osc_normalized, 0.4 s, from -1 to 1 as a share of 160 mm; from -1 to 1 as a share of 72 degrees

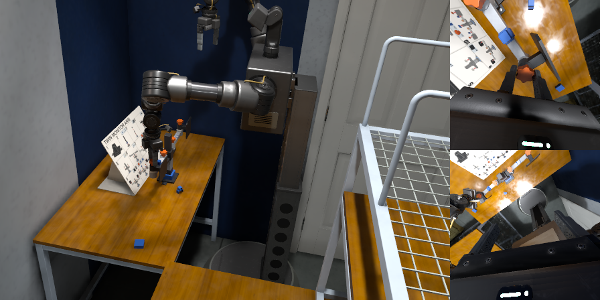R 330 -80 1481, 0 0 -100, -40 -92 0, 110. L 498 205 1025, 0 -1 -100, -64 77 -1, 32. Base. Camera 34 1718 2013, 9 -86 -50, -99 -14 7

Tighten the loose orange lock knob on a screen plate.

[0.000, 0.000, 0.000, 0.000, 0.000, 0.000, -1.00, 0.000, 0.001, 0.000, -0.006, -0.001, -0.087, 0.59, 0.000, 0.000, 0.000]
